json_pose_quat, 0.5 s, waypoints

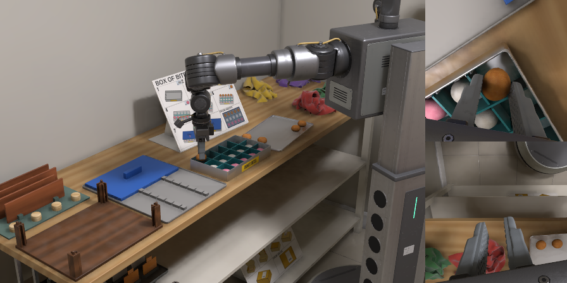R 381 -279 317, 1 0 -100, -62 78 0, 20. L 360 542 62, 0 0 -100, 94 -33 0, 32. Camera -1438 1388 991, 82 -41 -41, -45 -89 -1
{"right": {"position": [0.381, -0.279, 0.317], "rotation": [0.004, -0.330, 0.944, 0.001], "gripper": 0.020}, "left": {"position": [0.360, 0.542, 0.062], "rotation": [0.001, 0.815, 0.579, 0.001], "gripper": 0.032}}

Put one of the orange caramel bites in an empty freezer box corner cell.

{"right": {"position": [0.381, -0.280, 0.317]}, "left": {"position": [0.361, 0.542, 0.051], "gripper": 0.030}}
